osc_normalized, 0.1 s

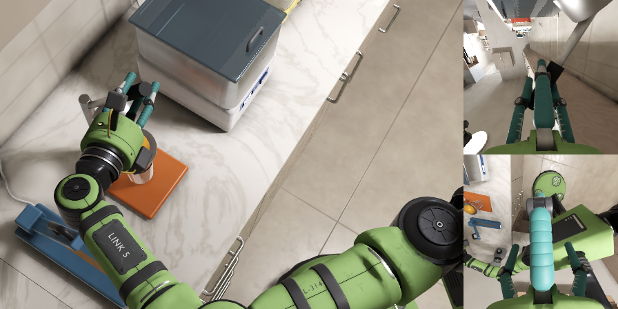R 285 20 662, 0 0 -100, 0 -100 0, 102. L 424 547 425, 85 -48 -21, 38 84 -38, 35. Camera -33 549 1184, 38 -15 -91, -22 -97 7

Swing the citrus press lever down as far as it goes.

[0.000, 0.000, 0.000, 0.000, 0.000, 0.000, -1.00, -0.049, -0.049, -0.076, 0.077, -0.080, -0.001, 1.00]
